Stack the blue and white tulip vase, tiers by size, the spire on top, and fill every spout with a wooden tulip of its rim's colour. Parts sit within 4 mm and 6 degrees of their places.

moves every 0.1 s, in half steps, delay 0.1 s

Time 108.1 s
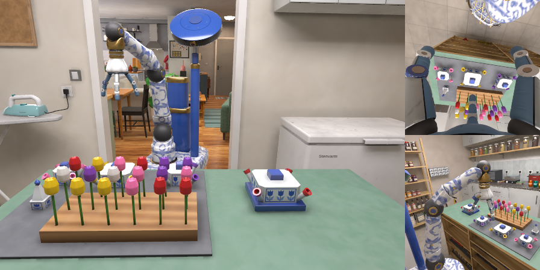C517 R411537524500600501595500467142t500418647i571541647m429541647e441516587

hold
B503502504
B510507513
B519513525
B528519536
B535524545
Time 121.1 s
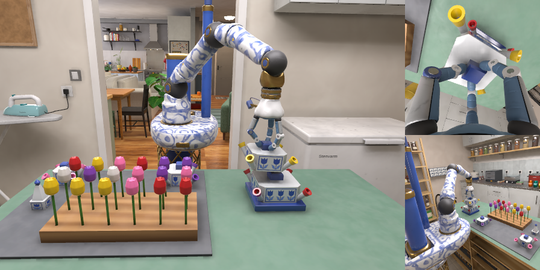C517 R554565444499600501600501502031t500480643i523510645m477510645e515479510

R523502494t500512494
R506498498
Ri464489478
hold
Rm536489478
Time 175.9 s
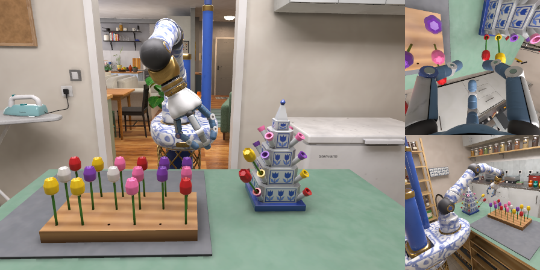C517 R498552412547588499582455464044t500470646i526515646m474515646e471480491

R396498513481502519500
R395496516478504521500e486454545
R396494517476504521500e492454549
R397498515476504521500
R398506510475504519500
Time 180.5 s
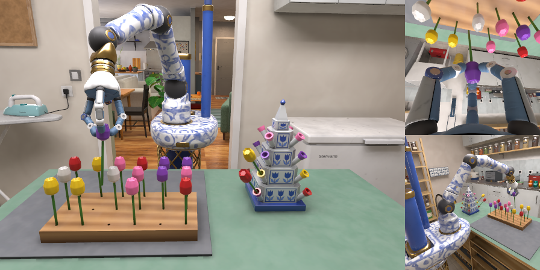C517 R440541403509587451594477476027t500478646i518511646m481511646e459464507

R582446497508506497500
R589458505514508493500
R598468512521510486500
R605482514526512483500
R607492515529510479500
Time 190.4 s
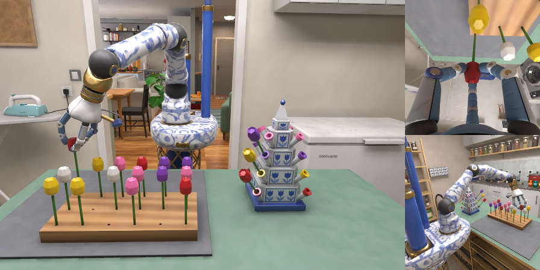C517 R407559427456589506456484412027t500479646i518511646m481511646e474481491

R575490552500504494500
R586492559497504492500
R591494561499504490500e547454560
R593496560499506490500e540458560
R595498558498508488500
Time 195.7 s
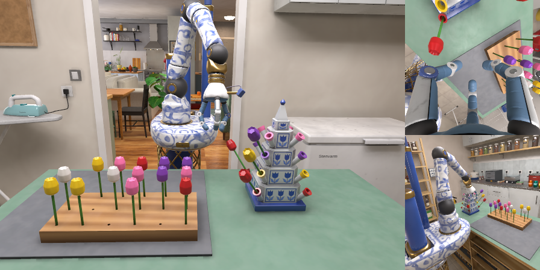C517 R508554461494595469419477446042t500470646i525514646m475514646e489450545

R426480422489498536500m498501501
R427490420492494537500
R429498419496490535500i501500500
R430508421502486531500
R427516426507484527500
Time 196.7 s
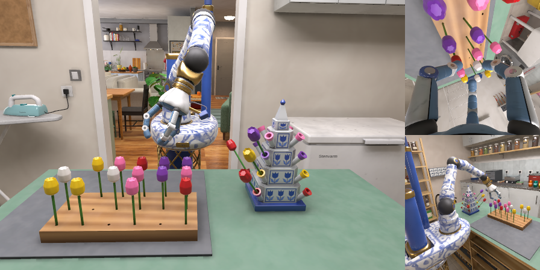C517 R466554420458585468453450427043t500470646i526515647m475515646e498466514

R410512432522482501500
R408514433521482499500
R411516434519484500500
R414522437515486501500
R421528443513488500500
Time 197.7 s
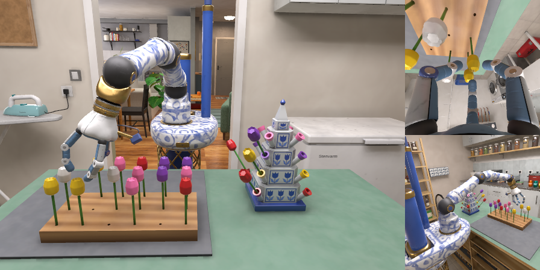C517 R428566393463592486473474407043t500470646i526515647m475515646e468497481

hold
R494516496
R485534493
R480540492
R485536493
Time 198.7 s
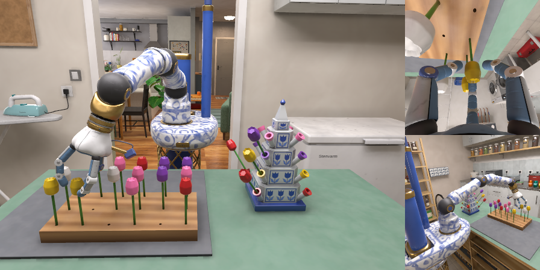C517 R424575391462591485473474407043t500470646i526515647m475515646e466502479

Rt500504500m504498500
Rt500504501i495497500
Rt500504501i495497500m503498501
Rt500505500i495497500m503498500
Rt500506499i495497499m504498500
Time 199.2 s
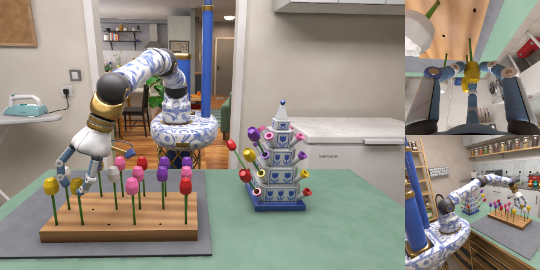C517 R424575391463592485473474407031t500476647i520511647m479512646e466503479

Rt500503499i498499499m502499499
Rt500505498i494496497m507496497
Rt500508496i489494494m511493495
R500496500t500509496i488493494m512493495
R500478500
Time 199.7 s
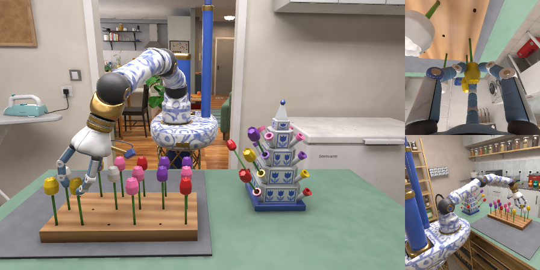C517 R424575391463592485473474407027t500479647i517510646m480512646e466503479

R500456500
R500436500
R501424502
R510428511497502497500
R524438521494504494500
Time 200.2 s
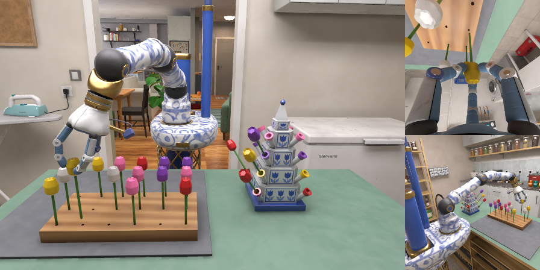C517 R424560391463592485473473408027t500479646i518510646m480512646e465499480

R544436533488508491500
R556428546485512486500
R563426554483516483500
R567430557482518479500
R570440560481518477500
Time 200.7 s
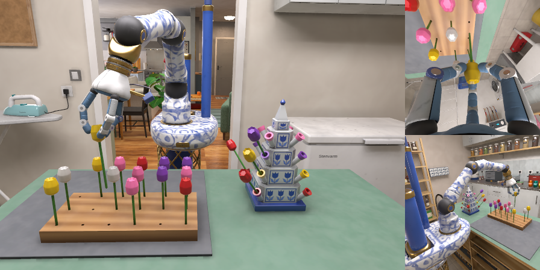C517 R438541402472593475460465415027t500479646i518510646m480512646e472476495

R571446564481520475500
R575460569483520474500
R578476572487520475500
R579492574491518475500
R579504574495516479500
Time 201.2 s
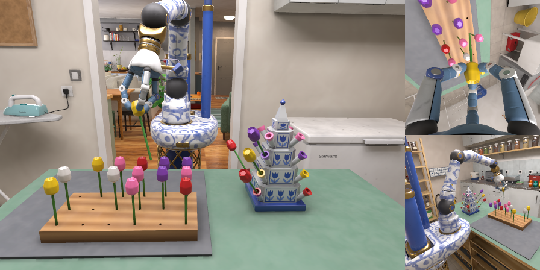C517 R459530420487592463437463431027t500479646i517510646m480512646e477456520

R579512574496514482500
R579518574498512484500
R579520574501510485500
R580522571501510485500
R580524571504508486500
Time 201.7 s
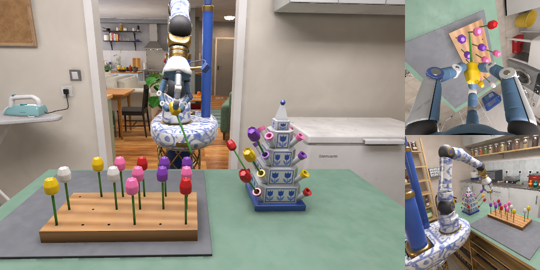C517 R481535440496592460425472441027t500479646i517510646m480512646e475449540

R580524571504508488500
R580524571505506490500
R580524571503506490500
R580526570503506490500
R581524569505504490500
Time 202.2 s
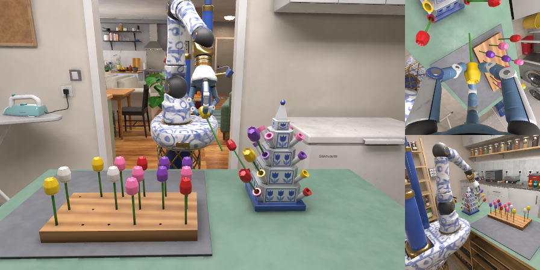C517 R504541460503592462418480446027t500479646i517510646m480512646e472447550

R583524566505504490500
R579524561504504492500
R563522548504504494500
R544516529502502495500
R522510514
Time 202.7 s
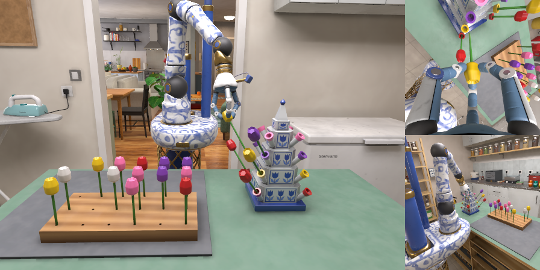C517 R524548475507593465415487449027t500479646i517510646m480512646e474447552

hold
hold
R500498500502500499500
Ri488495495m511493495
hold
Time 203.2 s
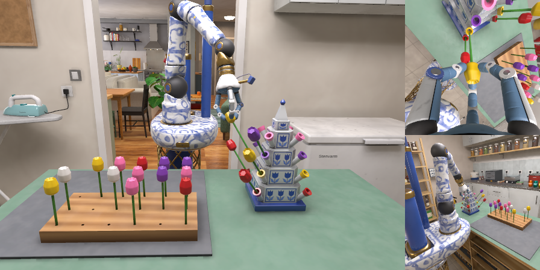C517 R526548476508593465415489449027t500479646i517510646m480512646e475447551

R499502498
R506514492
R514526485501502502500
R519534481
R519536483497500499500
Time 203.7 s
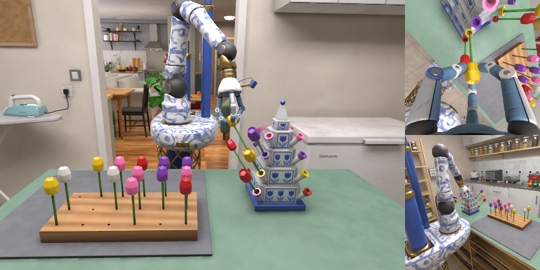C517 R527552474507594466415488449027t500479646i517510646m480511646e478448548

R513538489494498496500
R508534493494500494500
R505520496496500495500
hold
R498500501499500498500
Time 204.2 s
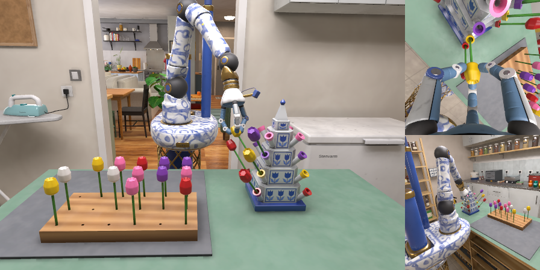C517 R530560472511592462415489449027t500479646i517510646m480511646e484450543

hold
hold
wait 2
Ri489494495m512494495
R497498499
hold
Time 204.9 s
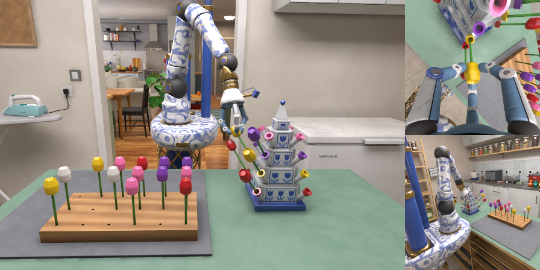C517 R530560472511592462414490449027t500479646i517510646m480511646e484449543

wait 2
R500502500t500504499i494497498m506497498
Rt500499500i499500500m501500500
Ri501500500m499500500
Rt500499500i501501500m499501500
Rt500498500i502501500m498501500
R498498501t500497500i502502500m498501500
R496482508t500493500i507504500m494503500
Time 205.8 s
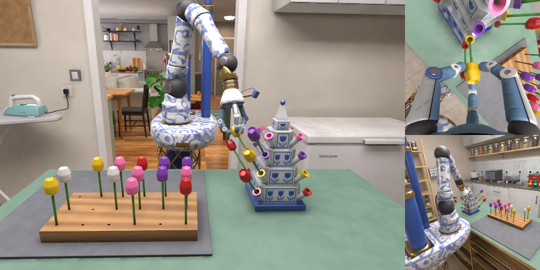C517 R530561471511592462414489449031t500477647i520511647m479513647e484450543

R495464515m496502500
R493452517
R488450515501500502500
R471454495502498506500m499500500
R452458472506496511500t500502499i498499499m501499499
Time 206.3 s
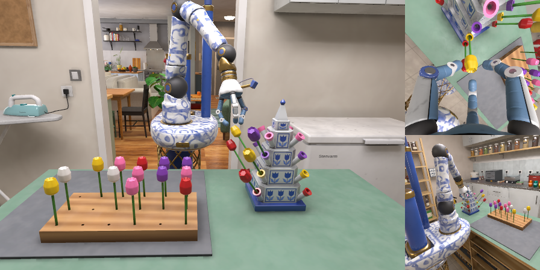C517 R528551475511592462414489449044t500470647i526515647m474515647e477448550

R434460451510496516500t500502500m501499500
R426464439512496517500i499499500
R421474432514494521500
R421484426514492523500
R426500422517490524500e544518434
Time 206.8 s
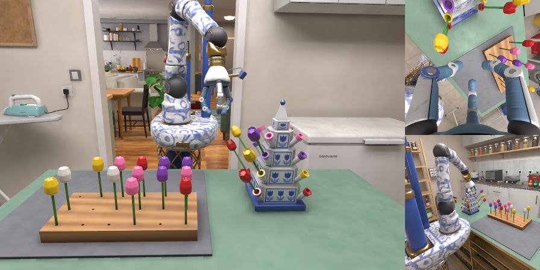C517 R510541462500596471419483444041t500472647i525514647m475514647e476448546

R432516420519488525500
R438532420521488524500
R441546421521488524500
R442556425522486522500
R442558431523486517500
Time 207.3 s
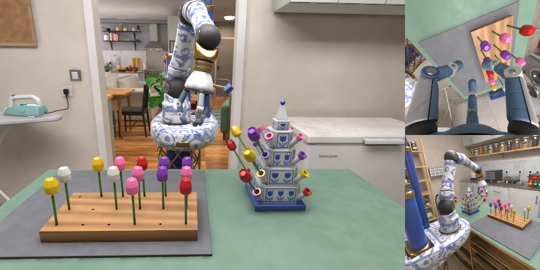C517 R491547441481598490430479432041t500472647i525514647m475514647e488457523

R440558443517488513500
R442556457512490511500
R459548474508494506500
R475540490503498503500
R489522498
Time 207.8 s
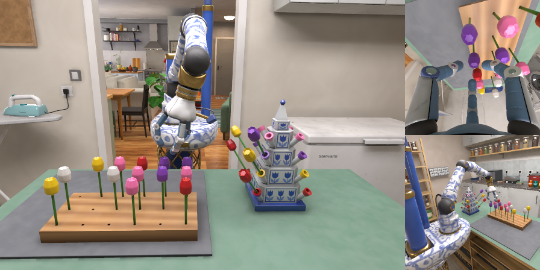C517 R476562428470595504439484422041t500472647i525514647m475514647e490472502

hold
hold
hold
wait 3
R501500502
hold
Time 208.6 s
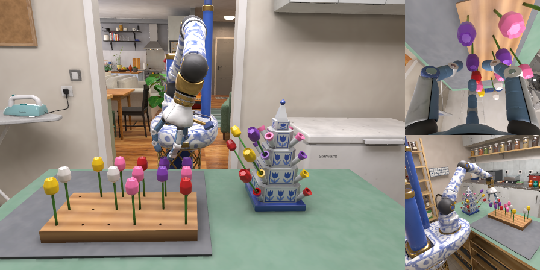C517 R475565428470595503440484422041t500472647i525514647m475514647e490473501

hold
hold
R494518500
R489536500
R487542498
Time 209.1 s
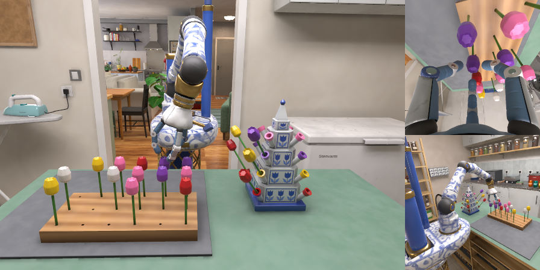C517 R474568428470595503439484422041t500472647i525514647m475514647e490473500

R487538500
R492524501
hold
hold
Rt500503500i497499500m503499500
Rt500506500i495498500m505497500
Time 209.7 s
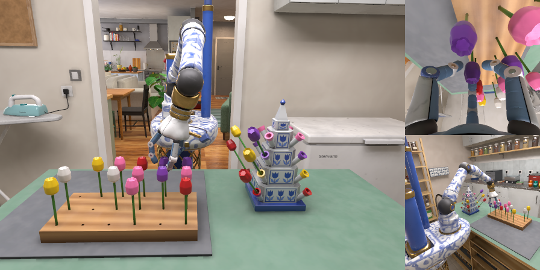C517 R472574428470595503440484422041t500472647i525514647m475514647e490476498

Ri495498500
Rt500506500i495497500m505497500
Rt500506500i495497500m505497500
Rt500501500i498498500m502499500
Rt500503498i495497497m505497497
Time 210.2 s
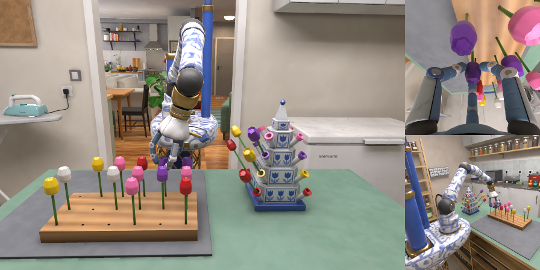C517 R472574428470595503440484422029t500479647i520512647m480511647e490476498

Rt500507496i491494495m509495495
R498498501t500510496i488493494m512493494
R498480501i489494495m511494495
R498460501
R499438503
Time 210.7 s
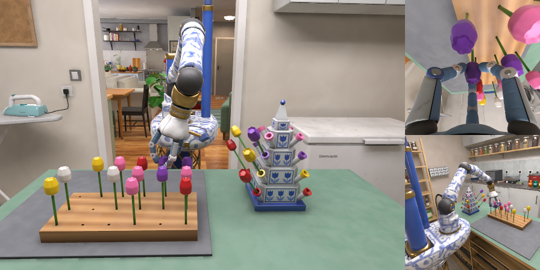C517 R471573428470595503440484422026t500479647i519511646m482511646e490475498

R499426504
R508434512499500498500
R521450522499502496500
R535450539497506492500
R549442555496508489500
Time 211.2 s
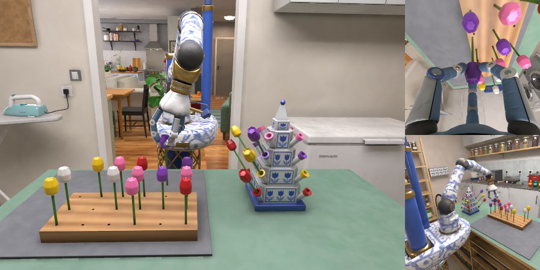C517 R474556430471596502439484422026t500480647i519511646m482511646e488468506

R555438566495508485500
R557440567491510482500
R564452567488512479500
R573464568485512476500
R579474568482512472500
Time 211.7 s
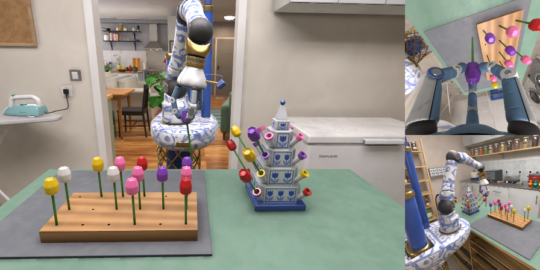C517 R489541447486599496430487429026t500480647i519511646m482511646e484455526

R580480565480512473500
R582482564481510475500
R584484564483510476500
R583488560483510476500
R579490555484510478500
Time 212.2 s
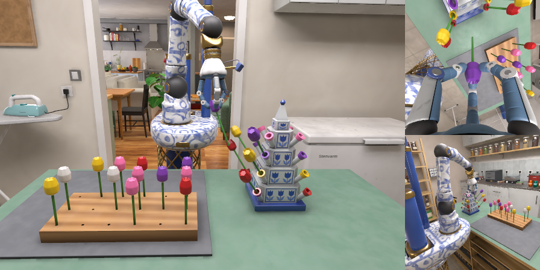C517 R512536464507597478421492439026t500480647i519511646m482511646e475448548

R564494543490506482500
R545500526493504487500
R523502511
hold
hold
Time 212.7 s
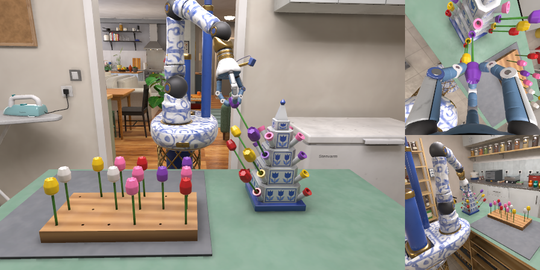C517 R528535473518593468417497445026t500480647i519511646m482511646e470447555

Rm510493495
hold
R500500500
R505508496
R511520490497500499500
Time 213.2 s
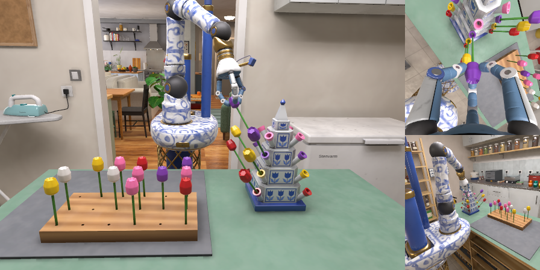C517 R528535474519593468417497444026t500479647i519511646m481511646e471447555

R516532486
R518538485497502499500
R516538486497502497500
R513536489494500494500
R506528494494500494500
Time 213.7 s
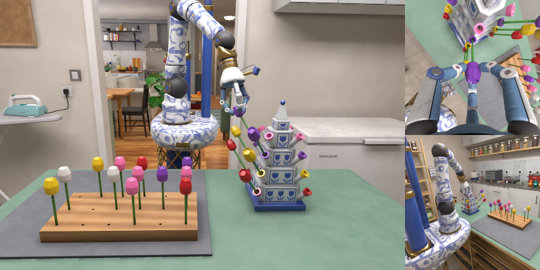C517 R532543470519592466416497445026t500479647i519511646m481511646e476448549

hold
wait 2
R500500500t500504498i494497498m505496498
R500502500t500501500i499500500m501500500
Rt500499500i501500500m499501500
R500498500t500498500i502501500m499501500
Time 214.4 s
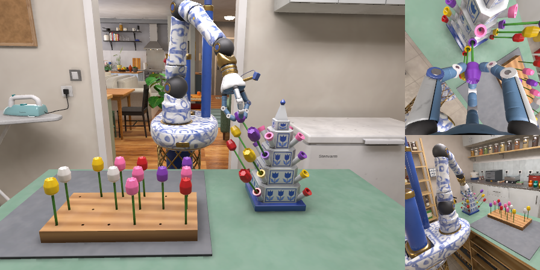C517 R533547469522590463416498445028t500479647i519512647m481511647e477448548

R496482506t500498500i502501500m498501500
R490464514t500497500i502501500m498501500
R487454517t500494500i504502500m495503500
R482454515501500502500m496502500
R463462502505498507500
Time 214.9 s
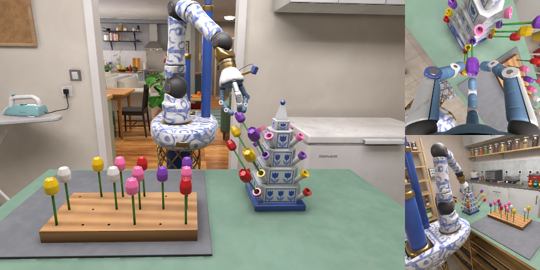C517 R531540472522590463416498445035t500474647i522513647m478513647e473447553

R437470490507498513500m499500500
R416476479510496518500
R405480470512496523500
R400486463514494527500
R400496457517492530500
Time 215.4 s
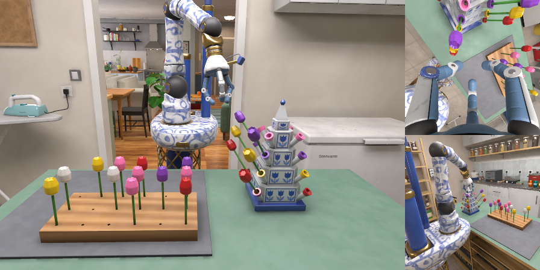C517 R513532469511595470419492443041t500471647i525514647m475514647e469447556

R404510451519492531500
R411524445519490531500
R417538438519486529500
R421550437517484526500
R425556437516484520500
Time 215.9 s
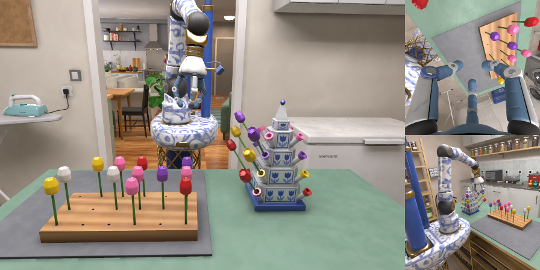C517 R487536456488598487429482432041t500471647i525514647m475514647e477449540

R426558439514484516500e530536417
R424558442513484512500
R423556442510484511500
R419552444509484507500
R418548446508486506500
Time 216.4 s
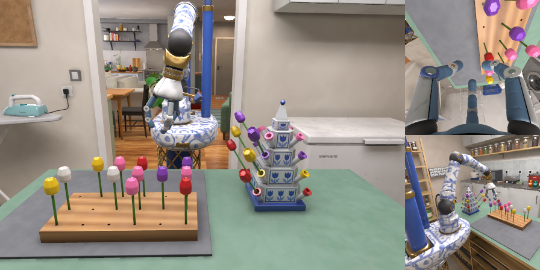C517 R466551440475597499442484420041t500471647i525514647m475514647e483459517

R414546450508486506500
R416544453508488506500
R433536466506492504500
R456528477503494501500
R478514491
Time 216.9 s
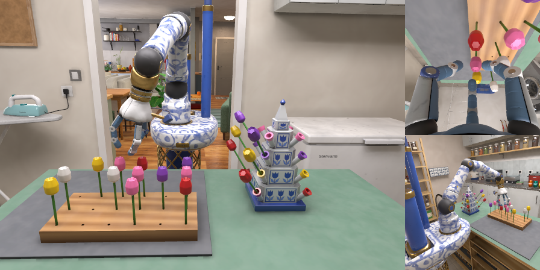C517 R444563428471596505452490413041t500471647i525514647m475514647e477471499

R492504496
hold
hold
R496518501499500503500
R492536501
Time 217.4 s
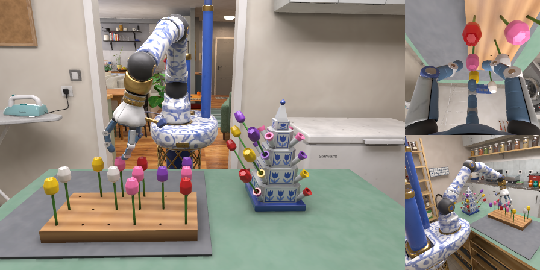C517 R441565427471596504453490412041t500471647i525514647m475514647e475473497

R489544500
R487540500499500503500
R492524503
hold
R500500500
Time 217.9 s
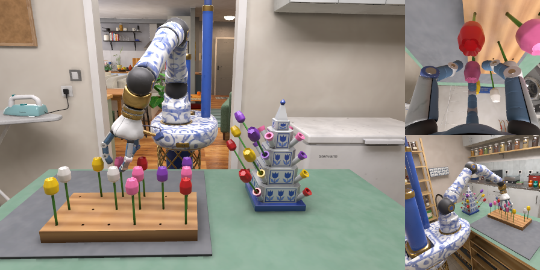C517 R439575427469595504453488412041t500471647i525514647m475514647e476476495

Rt500504500i497498500m503499500
Rt500506500i495497500m505497500
Rt500506500
Rt500506500i495497500m505497500
Rt500506500i495497500m505497500
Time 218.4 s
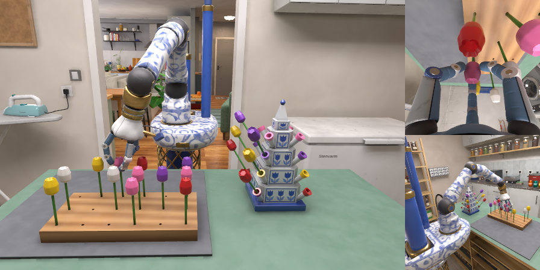C517 R439575427469595504453488412031t500477647i520512647m479512647e476476495

Rt500501500i499499500m503499500
Rt500504498i495497497m505497497
Rt500507496i491494495m509495495
R500496500t500510496i487493494m512493494
R500480500t500509496i488493494
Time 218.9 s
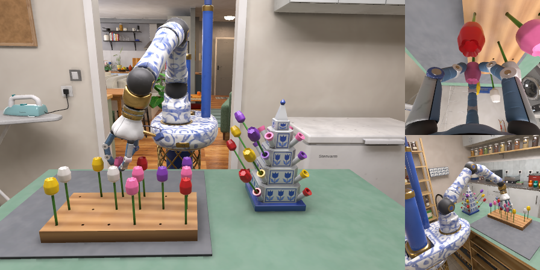C517 R439575427469595504453488412027t500479647i519511647m481511647e476476495

R498462501m511494495
R499442503
R499428503
R507436508
R519454517502500499500
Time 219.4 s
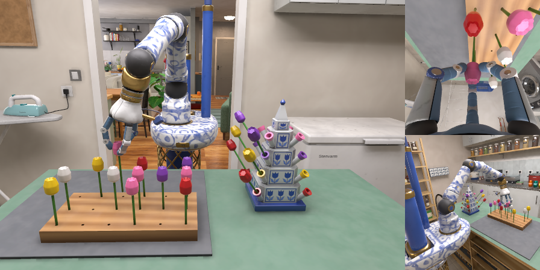C517 R439561427469595503453488412026t500480646i519511646m481511646e475472499

R540456530
R558450543502498499500
R568446555
R572448555501500497500
R575452550499502492500
